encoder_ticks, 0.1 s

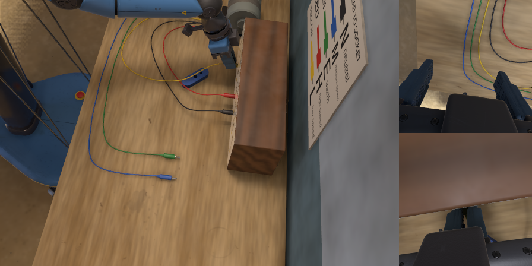R joints -14 37 46 -7 -62 17, 708 -78 60, 37 -1 -93, -1 -100 0, 11. L joints -9 9 106 0 -115 9, 475 156 131, 0 0 -100, 0 -100 0, 94. Torso joints 793. Camera 651 -815 966, -1 48 -88, 99 11 5
1884,2473,2573,1974,1339,2242,11,1951,2153,3249,2048,741,2145,94,793

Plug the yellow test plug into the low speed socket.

1883,2470,2578,1974,1337,2242,0,1951,2153,3251,2048,741,2145,94,793
